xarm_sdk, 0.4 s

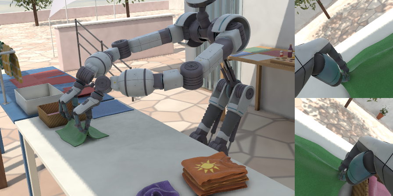R 999 -115 73, 5 0 -100, 100 -1 5, 0, tips 21 44 154, 30 64 155, 5 63 154. L 1002 98 70, 5 0 -100, -100 1 -5, 0, tips 22 -45 154, 30 -67 156, 3 -61 155. Base. Camera 1583 1714 747, -49 -82 -30, -85 53 -5
right.set_servo_cartesian([999.0, -115.0, 73.2, 177.1, -0.1, 89.4])
right.set_gripper_position(0)
right.move_thumb(20.9, 43.7, 154.1)
right.move_index(29.7, 64.1, 155.3)
right.move_middle(5.2, 62.8, 153.8)
left.set_servo_cartesian([1002.3, 98.3, 70.2, -177.3, 0.2, -90.8])
left.set_gripper_position(0)
left.move_thumb(21.9, -45.5, 154.0)
left.move_index(29.8, -66.6, 155.6)
left.move_middle(3.0, -61.0, 155.0)
base.move(0.0, 0.0, 0.0)

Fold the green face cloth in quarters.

right.set_servo_cartesian([987.4, -114.1, 128.3, 174.2, -0.1, 89.4])
right.move_thumb(26.3, 83.6, 136.3)
right.move_index(28.5, 37.1, 142.2)
right.move_middle(7.0, 52.7, 148.1)
left.set_servo_cartesian([990.6, 100.0, 125.2, -174.2, 0.3, -90.8])
left.move_thumb(26.0, -84.7, 136.4)
left.move_index(28.5, -40.3, 142.9)
left.move_middle(6.9, -48.4, 148.2)
base.move(0.0, -0.1, 0.0)
